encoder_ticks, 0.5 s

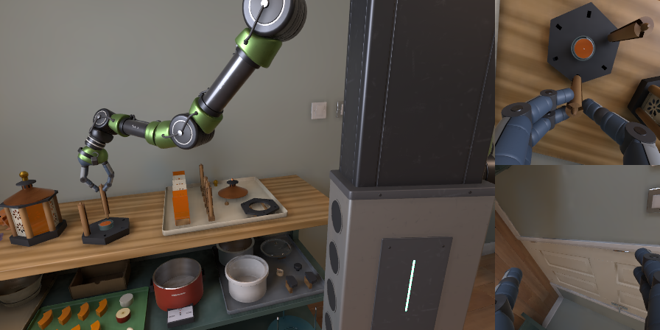R joints 6 -15 138 0 -105 0, 476 -258 247, 84 -8 -54, 53 -5 84, 126, tips 0 -75 146, 12 74 147, -12 74 147. L joints 65 37 62 -30 -74 -127, 302 827 155, 2 -2 -100, -45 89 -3, 9, tips 0 13 145, 12 -13 146, -12 -14 146. Torso joints 751. Base. Camera -594 288 487, 96 1 -29, 0 -100 -3
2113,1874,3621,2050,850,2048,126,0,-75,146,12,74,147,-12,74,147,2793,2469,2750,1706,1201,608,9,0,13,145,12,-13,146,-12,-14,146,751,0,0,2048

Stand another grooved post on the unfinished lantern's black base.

2111,1875,3621,2049,849,2050,126,0,-75,146,12,74,147,-12,74,147,2793,2472,2728,1703,1217,618,0,0,7,142,12,-8,145,-12,-7,143,751,0,0,2048
